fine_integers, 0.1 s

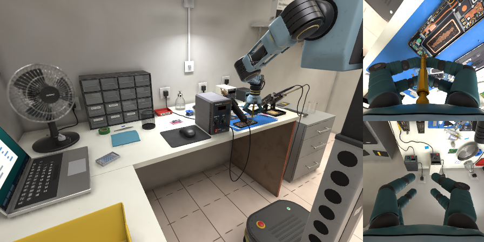R 475 -218 1172, 57 0 -82, 0 100 0, 30, tips 18 -23 131, 19 23 131, -19 23 131, -19 -23 131. L 444 -34 789, 0 0 -100, 67 74 0, 5, tips 19 10 109, 19 -11 109, -19 -5 107, -19 6 107. Base. Camera -335 847 1214, 83 -41 -39, -45 -89 -2
47547,-21782,117164,-2,25375,52,2981,1819,-2321,13104,1857,2280,13086,-1857,2295,13128,-1857,-2302,13114,44369,-3361,78872,11341,29294,17,457,1855,1004,10892,1857,-1073,10894,-1857,-533,10725,-1857,608,10743,0,0,0

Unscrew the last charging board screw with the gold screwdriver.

47551,-21784,117155,-5,25383,41,2993,1819,-2325,13101,1857,2288,13081,-1857,2386,13132,-1857,-2354,13122,44893,-2300,78710,2632,31318,28,0,1855,475,10567,1857,-349,10409,-1857,-36,10349,-1857,99,10380,-8,1,-1
